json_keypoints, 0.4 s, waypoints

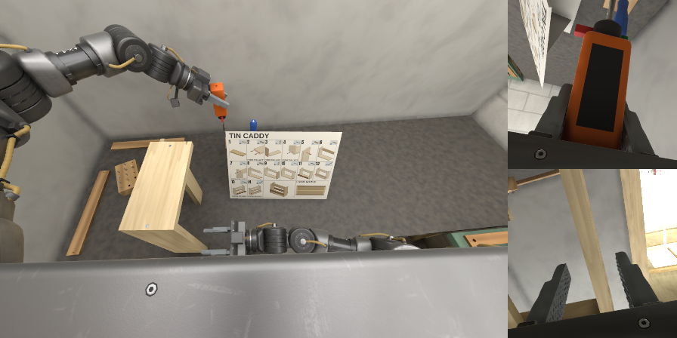R 234 139 166, 1 100 0, -100 1 0, 50. L 655 83 351, 11 -75 -65, 99 15 -1, 42. Base. Camera 120 -1 764, 52 -2 -85, -3 -100 0
{"right": {"points": [233.5, 18.7, 165.3, 269.2, 138.4, 165.6, 199.6, 139.0, 165.8]}, "left": {"points": [641.5, 173.2, 429.1, 685.1, 88.2, 350.3, 624.1, 78.7, 350.9]}, "base": [0.0, 0.0, 0.000]}

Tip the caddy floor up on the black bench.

{"right": {"points": [233.2, 18.3, 165.3, 268.5, 138.1, 165.9, 198.9, 138.4, 166.0]}, "left": {"points": [685.4, 135.9, 346.6, 732.6, 54.1, 268.1, 682.0, 41.2, 268.4]}, "base": [-0.1, 0.0, 0.000]}
